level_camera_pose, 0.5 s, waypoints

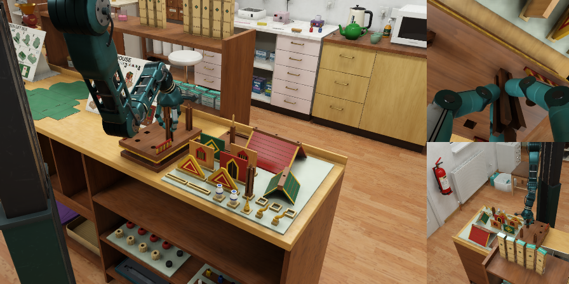R -151 641 1237, -2 100 -2, -58 -2 -82, 11, tips 0 -6 151, 16 9 152, -15 9 152. Base. Camera 1627, 1 50 87, 100 -2 0
R462660559498600498442498418011t500500500i500500500m500500500 B500500500

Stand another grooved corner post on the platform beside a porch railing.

R462660559498600498442498418025t500491500i507504500m494504500
